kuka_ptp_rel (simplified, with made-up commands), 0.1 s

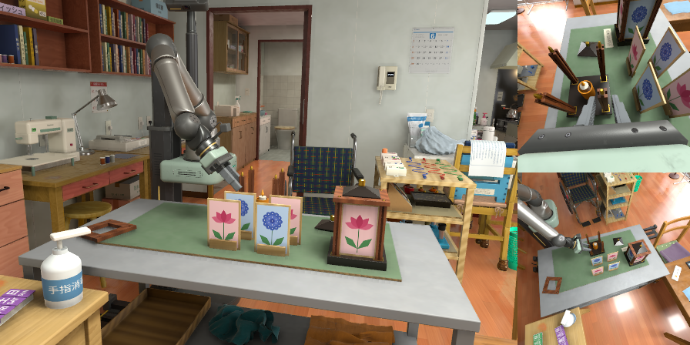R joints 102 43 38 105 35 30 -104, 344 -487 128, 69 0 -72, 0 -100 0, 30. Torso joints 447. Base. Camera 660 -1552 395, -23 95 -20, 97 24 2

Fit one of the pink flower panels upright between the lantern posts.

PTP_REL {A1 0.20, A2 -1.54, A3 -0.52, A4 0.33, A5 -0.39, A6 1.05, A7 0.74}
GRIP(25.6)
